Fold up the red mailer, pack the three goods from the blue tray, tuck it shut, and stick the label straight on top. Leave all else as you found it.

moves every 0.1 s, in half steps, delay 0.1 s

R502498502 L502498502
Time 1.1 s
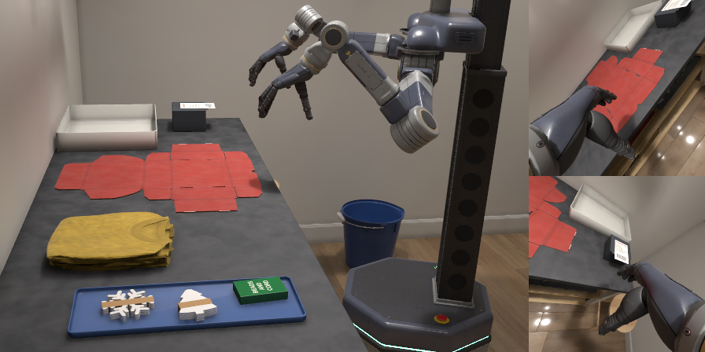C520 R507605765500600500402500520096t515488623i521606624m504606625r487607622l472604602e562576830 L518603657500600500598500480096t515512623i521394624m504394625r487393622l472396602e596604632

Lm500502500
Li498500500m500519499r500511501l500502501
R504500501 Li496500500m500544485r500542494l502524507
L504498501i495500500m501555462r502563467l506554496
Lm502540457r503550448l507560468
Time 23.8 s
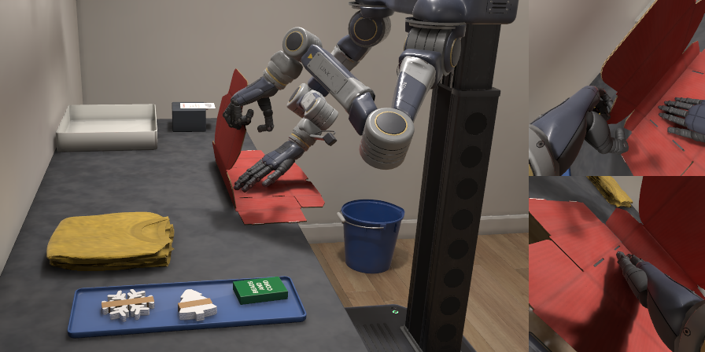C520 R513652639493600497410493457031t556604574i527644597m505656599r482645597l461621588e535612731 L497603609499600500599501486023t516481606i517430606m506456575r490460566l479461559e564587547

Rm500490511 L572522509500530498500i499499501
Rm500489511 L568530506498530498500i499498501
L564536507500530498500m500500499e578524498
Rm500489512 L558538506500530498500i500498500
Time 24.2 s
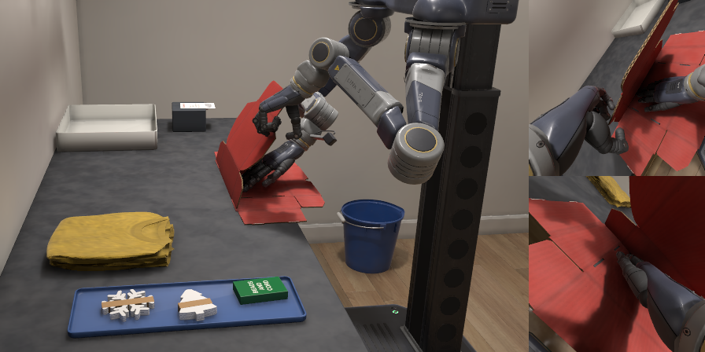C520 R513652639493600497410492457030t556604574i527644597m504655600r482645598l461621588e535612731 L515609611500600500593500463025t516481606i517427607m506456575r490460566l479461559e583595546

Rm500489512 L552542507500528500500
Rm500488512 L544540506500522500500i500499500
Rm501489511 L535536506500514500500
Rm501489511 L508510503500500498500
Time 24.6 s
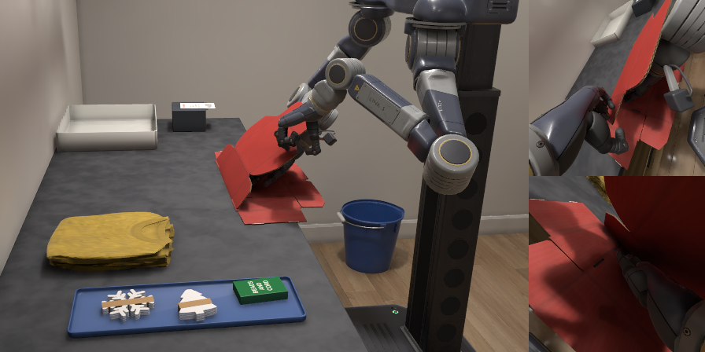C520 R513652639493600497410492457030t556604574i527643597m504655601r482644598l461621588e535612731 L524617612499600500585501447026t516481606i516424607m506456574r490460566l479461559e596599548

Rm501488512 L466470496498482498500
Rm500487513r500501500 L436446493498470498500
L424446493500466500500e390466489
Rm500487513 L424454494500466500500e401462495
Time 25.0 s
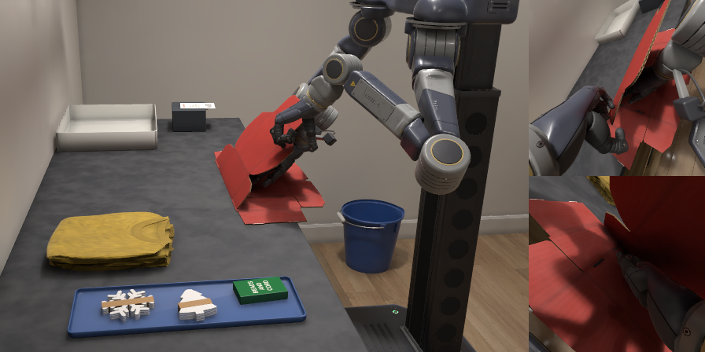C520 R513652639493600497410492457030t556604574i527643597m505654601r482645597l461621588e535612731 L517611611500600500591500459026t516481606i516425607m506456574r490460566l479461559e581596546

Rr500501499 L422462492500466500500e412464505
Rm500487513r500501498 L419470489500468502500e425468509
Rm500486513 L415480485500472502500e437470511
L425486474500478502500m500500501e458478507
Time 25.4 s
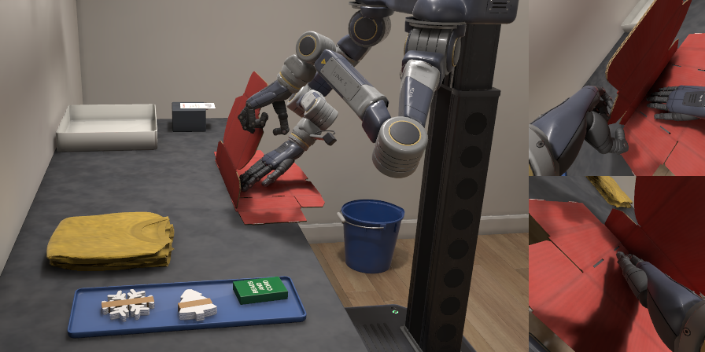C520 R513652639493600497410492457030t556604574i527643597m504654601r482646597l461621588e535612731 L501604609501600500598499480026t516481606i516425608m506456574r490460566l479461559e567590547

Rm500486514r500501498 L447490458500484502500e486486500
R505500505r500501499 L474494441500486502500e516496489
R507480505504500491500r500501498 L501500425500488502500e544506481
R501476518504508491500r500502497 L530506432500490500500
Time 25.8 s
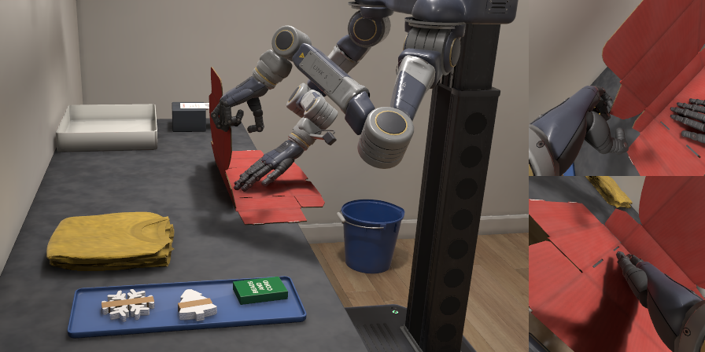C520 R513651639493600497410492457029t556604574i527643597m505653603r483644599l461621588e535612731 L489602600500600500600500495026t516481606i516425608m506456574r490460566l479461559e563586547

R489486539501522494500m499489510r500502497e506498513 L557510455500492500500
R484496546501526496500m498493505 L559510478498494500500
R487500538501518496500m498496503l500499500 L543508489
R491502525503510496500m498499500 L523504496500498500500
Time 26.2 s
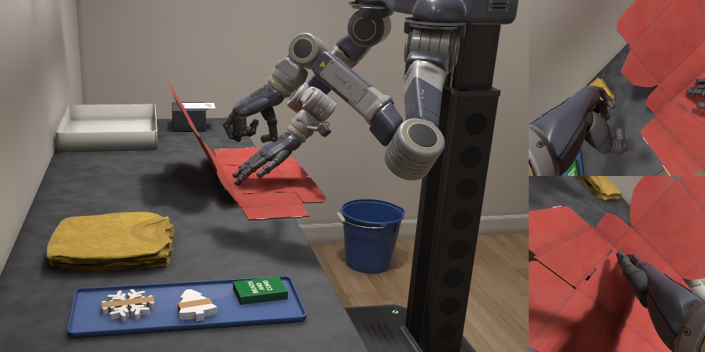C520 R510647646495600498405495469024t556604574i527643597m506642613r483643600l461621588e537611734 L499604588500600500600500501026t516481606i516425608m506456574r490460566l479461559e578592544

Rm497500500 L508502499
R499502504500502498500m497501499l499504495
R502502502500502498500m497502498
Rm498503497
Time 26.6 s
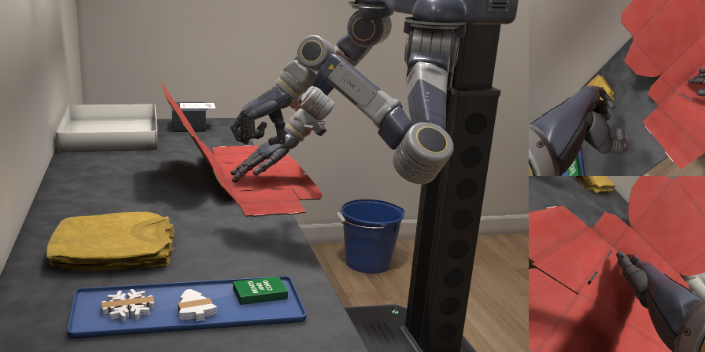C520 R510647648496600499404496472025t556604574i527643597m504644611r483643600l461619590e537612734 L501605588500600500600500502026t516481606i516425608m506456574r490460566l479461559e580592545

Rm499504497
Rm500505496
Rm501506493
hold
